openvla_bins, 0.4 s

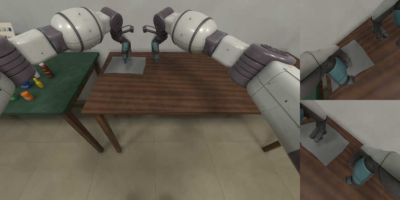R 41 -282 786, 2 80 60, -11 -60 80, 40, tips 21 28 153, 30 88 154, 6 88 154. L -158 -279 782, -2 80 60, -10 59 -80, 39, tips 21 -28 153, 30 -88 155, 6 -88 155. Base. Head 0 49. Camera 1320, 0 -66 -75

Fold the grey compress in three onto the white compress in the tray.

128 128 128 128 128 128 85 128 128 128 128 128 128 128 128 128 128 128 128 128 128 128 85 128 128 128 128 128 128 128 128 128 128 171 128 128 128
